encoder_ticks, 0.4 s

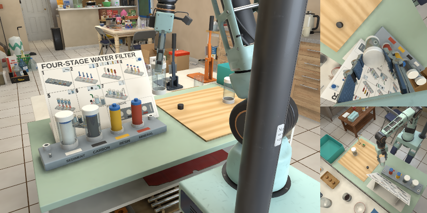R joints -17 19 -31 87 18 75 -77, 530 -20 250, 7 13 -99, -87 49 0, 54. Torso joints 346. Base. Camera -300 415 483, 81 -43 -39, -47 -88 -2
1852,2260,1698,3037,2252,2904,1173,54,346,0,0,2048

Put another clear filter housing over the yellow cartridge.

1836,2273,1800,2960,2222,2994,909,45,346,0,0,2048
